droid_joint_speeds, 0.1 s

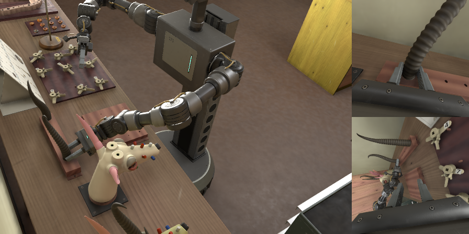R joints 93 84 -91 130 -32 6 -11, 481 -301 179, 54 68 -50, -18 -49 -85, 37. L joints 91 11 -122 79 -13 -47 -50, 776 53 58, 91 -17 -38, -18 -98 0, 35. Torso joints 648. Base. Camera 1165 901 1162, -56 -46 -68, -72 68 13

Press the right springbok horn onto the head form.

[-0.01, -0.01, -0.01, -0.02, 0.00, 0.00, -0.01, 0.67, 0.14, 0.07, 0.19, 0.11, -0.28, 0.03, 0.06, 1.00, 0.001, 0.000, 0.000, 0.00]
